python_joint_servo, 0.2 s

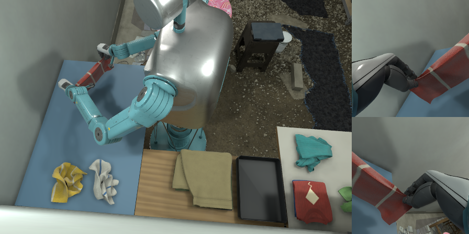R joints 22 16 -46 92 -27 -70 71, 521 -152 153, 32 -10 -94, 89 -29 34, 2, tips 16 34 125, 22 52 126, 6 51 126. L joints 39 20 -53 71 9 -31 38, 606 112 152, 33 -11 -94, -89 29 -35, 3, tips 15 -32 125, 22 -49 125, 7 -51 126. Torso joints 438. Base. Camera -115 541 1213, 10 -39 -92, -96 -30 2
right.servo_j([0.383, 0.281, -0.805, 1.608, -0.479, -1.220, 1.233])
right.gripper.move(0.002)
right.move_thumb(0.016, 0.034, 0.125)
right.move_index(0.022, 0.052, 0.126)
right.move_middle(0.006, 0.051, 0.126)
left.servo_j([0.678, 0.356, -0.918, 1.235, 0.158, -0.542, 0.656])
left.gripper.move(0.003)
left.move_thumb(0.015, -0.032, 0.125)
left.move_index(0.022, -0.049, 0.125)
left.move_middle(0.007, -0.051, 0.126)
torso.move(0.438)
base.move(0.000, 0.000, 0.000)

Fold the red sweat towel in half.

right.servo_j([0.382, 0.281, -0.805, 1.609, -0.479, -1.220, 1.233])
right.gripper.move(0.000)
right.move_thumb(0.019, 0.065, 0.111)
right.move_index(0.019, 0.029, 0.115)
right.move_middle(0.005, 0.040, 0.120)
left.servo_j([0.678, 0.356, -0.918, 1.237, 0.158, -0.542, 0.656])
left.gripper.move(0.000)
left.move_thumb(0.019, -0.067, 0.110)
left.move_index(0.018, -0.028, 0.114)
left.move_middle(0.005, -0.038, 0.119)
